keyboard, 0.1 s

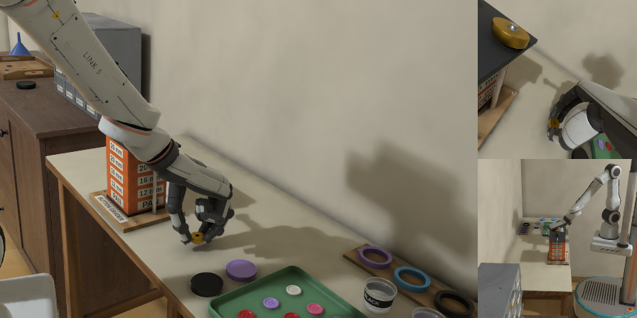R -41 493 803, 4 100 -1, 88 -3 47, 20, tips 21 44 177, 34 85 178, 9 86 178, -14 58 84, -30 58 76. Base. Camera 1331, 3 38 93, 100 -9 0

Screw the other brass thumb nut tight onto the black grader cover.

> a1 r19 w1 x15 ring 0 0 -1 little 0 0 -1
